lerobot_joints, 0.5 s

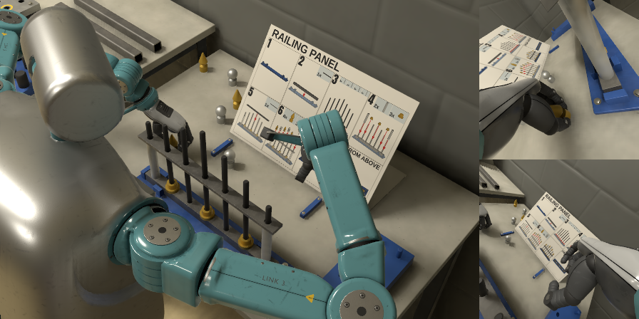R joints 97 73 -62 128 87 -75 43, 455 -241 262, -6 16 -98, 96 30 -1, 27, tips 16 18 106, 16 76 108, 6 44 74. L joints 92 59 -105 117 73 -35 2, 459 170 24, 0 0 -100, -50 87 0, 16, tips 15 -30 124, 24 -60 125, 6 -62 125. Torso joints 216. Base. Camera -216 -690 1117, 50 47 -73, 68 -73 0
{"right_j1.pos": 97.2, "right_j2.pos": 73.3, "right_j3.pos": -62.4, "right_j4.pos": 128.5, "right_j5.pos": 87.3, "right_j6.pos": -75.0, "right_j7.pos": 42.8, "right_grip.pos": 28, "right_thumb_x.pos": 16.3, "right_thumb_y.pos": 17.6, "right_thumb_z.pos": 106.3, "right_index_x.pos": 16.1, "right_index_y.pos": 76.1, "right_index_z.pos": 108.0, "right_middle_x.pos": 6.3, "right_middle_y.pos": 43.7, "right_middle_z.pos": 74.0, "left_j1.pos": 91.6, "left_j2.pos": 59.1, "left_j3.pos": -104.5, "left_j4.pos": 117.1, "left_j5.pos": 72.5, "left_j6.pos": -34.8, "left_j7.pos": 2.2, "left_grip.pos": 16, "left_thumb_x.pos": 15.4, "left_thumb_y.pos": -30.4, "left_thumb_z.pos": 124.0, "left_index_x.pos": 23.9, "left_index_y.pos": -60.3, "left_index_z.pos": 125.4, "left_middle_x.pos": 5.9, "left_middle_y.pos": -61.8, "left_middle_z.pos": 124.9, "t1.pos": 215.9, "forward.pos": 0.0, "left.pos": 0.0, "turn_left.pos": 0.0}

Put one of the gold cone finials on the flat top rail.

{"right_j1.pos": 97.2, "right_j2.pos": 73.3, "right_j3.pos": -62.4, "right_j4.pos": 128.4, "right_j5.pos": 87.2, "right_j6.pos": -74.9, "right_j7.pos": 42.7, "right_grip.pos": 29, "right_thumb_x.pos": 16.2, "right_thumb_y.pos": 17.5, "right_thumb_z.pos": 106.3, "right_index_x.pos": 16.0, "right_index_y.pos": 76.0, "right_index_z.pos": 108.0, "right_middle_x.pos": 6.3, "right_middle_y.pos": 43.7, "right_middle_z.pos": 74.2, "left_j1.pos": 100.9, "left_j2.pos": 55.3, "left_j3.pos": -100.9, "left_j4.pos": 125.1, "left_j5.pos": 77.0, "left_j6.pos": -43.9, "left_j7.pos": 9.1, "left_grip.pos": 1, "left_thumb_x.pos": 16.4, "left_thumb_y.pos": -41.7, "left_thumb_z.pos": 121.1, "left_index_x.pos": 22.7, "left_index_y.pos": -53.4, "left_index_z.pos": 123.2, "left_middle_x.pos": 5.5, "left_middle_y.pos": -55.9, "left_middle_z.pos": 122.7, "t1.pos": 216.2, "forward.pos": -0.2, "left.pos": 0.0, "turn_left.pos": 0.0}
